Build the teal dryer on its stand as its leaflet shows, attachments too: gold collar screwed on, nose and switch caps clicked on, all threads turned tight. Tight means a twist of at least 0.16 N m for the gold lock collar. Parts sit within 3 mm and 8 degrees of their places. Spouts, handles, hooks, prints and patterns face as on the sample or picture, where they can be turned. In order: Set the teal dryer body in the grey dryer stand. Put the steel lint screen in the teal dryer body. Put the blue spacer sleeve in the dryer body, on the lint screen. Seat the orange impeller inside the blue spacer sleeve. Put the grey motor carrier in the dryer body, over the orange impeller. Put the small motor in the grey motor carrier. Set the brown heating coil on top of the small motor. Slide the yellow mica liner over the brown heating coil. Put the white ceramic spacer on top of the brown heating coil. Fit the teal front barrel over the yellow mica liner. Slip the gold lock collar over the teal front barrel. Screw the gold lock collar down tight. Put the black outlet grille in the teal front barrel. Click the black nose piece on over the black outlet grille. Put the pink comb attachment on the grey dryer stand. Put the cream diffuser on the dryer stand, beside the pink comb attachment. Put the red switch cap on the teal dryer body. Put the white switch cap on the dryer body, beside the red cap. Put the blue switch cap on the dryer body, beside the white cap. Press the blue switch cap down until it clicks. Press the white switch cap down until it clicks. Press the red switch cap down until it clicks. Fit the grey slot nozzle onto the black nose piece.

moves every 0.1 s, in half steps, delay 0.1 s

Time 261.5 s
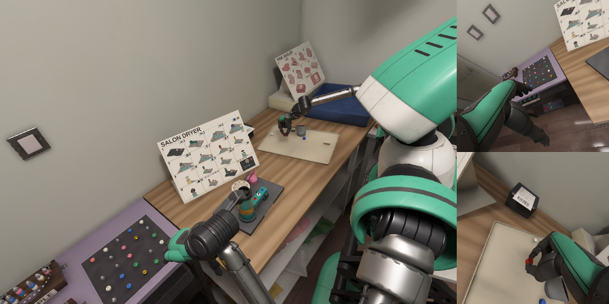C536 R544676518499600500436499577002t516534624i516559625m507544563r490541557l479541552e643609486 L461628325500600500586500448096t515512623i521394624m504394625r487393622l472396602e525638270

R457490404500494500500t501510497r500501499l500501499e467500507
R455490404498494499500e460498507
R457490406498494499500e452496507
R455488405500494500500e442492506
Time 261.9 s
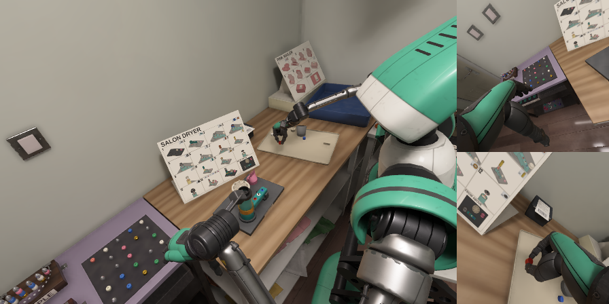C536 R536674499499600500434499575003t516534624i516559625m507545563r490542556l478542551e637609487 L461628325500600500586500448096t515512623i521394624m504394625r487393622l472396602e525638270

R455490404500494500500
R455488404498494499500
R457486404498494499500
R457490404498494499500
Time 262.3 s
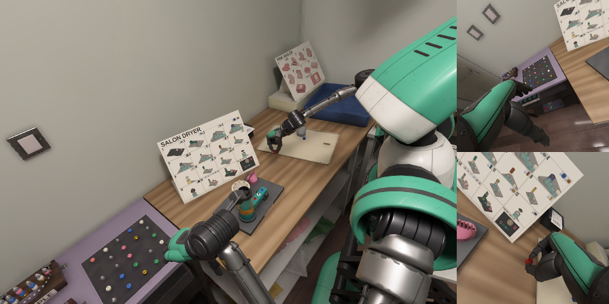C536 R526672479499600500430499572003t516534624i516559625m507545563r490542556l478542551e624607488 L461628325500600500586500448096t515512623i521394624m504394625r487393622l472396602e524639270

R455488404500494500500e419492486
R457488406500494500500e414490479
R457488406500494500500e417492476
R457490404500494500500e417498471
